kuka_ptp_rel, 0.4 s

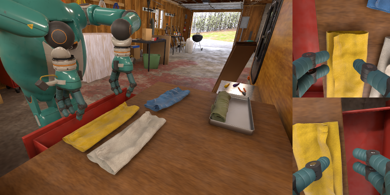R joints 92 61 -95 99 94 -67 -124, 468 -217 874, 0 0 -100, -100 0 0, 33, tips 0 -26 145, 12 25 147, -12 25 147. L joints 92 24 -79 70 -92 82 64, 506 -13 891, 0 0 -100, 100 -1 0, 34, tips 0 26 146, 12 -25 146, -12 -25 146. Torso joints 481. Base. Camera 895 -473 1138, -47 78 -41, 85 53 3

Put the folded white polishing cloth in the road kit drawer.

R: PTP_REL {A1 0.54, A2 -3.00, A3 1.48, A4 -10.71, A5 4.27, A6 -3.47, A7 -8.08}
R: GRIP(33.6)
L: PTP_REL {A1 0.98, A2 -4.08, A3 0.15, A4 -7.66, A5 0.30, A6 0.06, A7 -3.48}
L: GRIP(34.2)
SET_torso({t1 -0.9})
